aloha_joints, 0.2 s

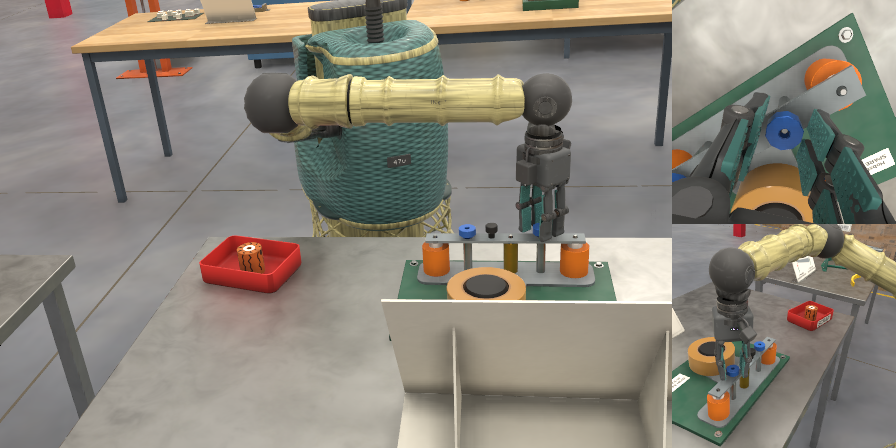R joints 112 15 80 82 -68 -89 -43, 775 105 104, 0 0 -100, 94 33 0, 38. Torso joints 460. Camera 1928 -448 754, -89 14 -44, 20 97 -10
[1.954, 0.254, 1.397, 1.438, -1.194, -1.556, -0.758, 0.34, 0.460]

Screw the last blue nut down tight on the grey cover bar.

[1.956, 0.253, 1.396, 1.439, -1.193, -1.555, -0.800, 0.20, 0.460]
